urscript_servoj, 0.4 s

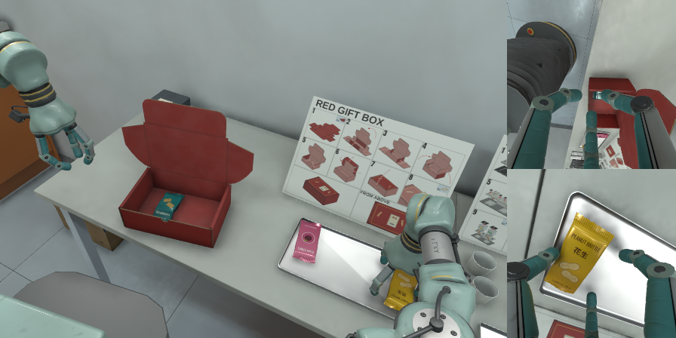R joints 113 64 -123 67 -107 99 71, 493 -572 23, 0 -2 -100, 22 98 -2, 97, tips 0 -61 146, 47 27 147, -47 27 147. L joints 112 46 -81 103 -106 123 55, 442 197 216, 1 -21 -98, 82 56 -12, 34, tips 0 25 147, 22 -12 147, -22 -13 147. Torso joints 190. Base. Camera -18 -334 746, 72 17 -67, 29 -96 6
servoj([1.9642, 1.1164, -2.1466, 1.1610, -1.8740, 1.7321, 1.2399]) # right
rq_move(82) # right
set_thumb([0.000, -0.061, 0.146]) # right
set_index([0.047, 0.027, 0.147]) # right
set_middle([-0.047, 0.027, 0.147]) # right
servoj([1.9542, 0.8066, -1.4094, 1.7982, -1.8505, 2.1551, 0.9684]) # left
rq_move(194) # left
set_thumb([0.000, 0.025, 0.147]) # left
set_index([0.022, -0.012, 0.147]) # left
set_middle([-0.022, -0.013, 0.147]) # left
set_torso([0.190])
set_base([0.000, 0.000, 0.0000])

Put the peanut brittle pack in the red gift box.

servoj([1.9543, 1.1227, -2.1410, 1.1544, -1.8550, 1.7264, 1.2248]) # right
rq_move(134) # right
set_thumb([0.000, -0.043, 0.147]) # right
set_index([0.036, 0.020, 0.147]) # right
set_middle([-0.034, 0.019, 0.147]) # right
servoj([1.9551, 0.8069, -1.4088, 1.7994, -1.8501, 2.1558, 0.9693]) # left
rq_move(193) # left
set_base([0.000, 0.000, 0.0003])
